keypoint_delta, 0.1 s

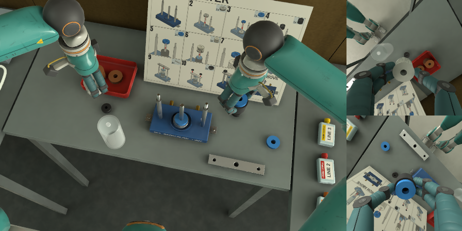R 164 723 365, 0 100 0, -84 0 -55, 36, tips 0 -27 145, 12 26 146, -12 26 146. L -198 706 408, 0 100 0, -55 0 84, 36, tips 0 27 145, 12 -27 146, -12 -26 146. Base. Camera 905, 0 91 41, 100 0 0

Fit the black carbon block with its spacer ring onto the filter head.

R451477504487500492512500509t500507498i500494498m500496499 L500499500508500488492499512t500494499i500505499m500504499 B500500500
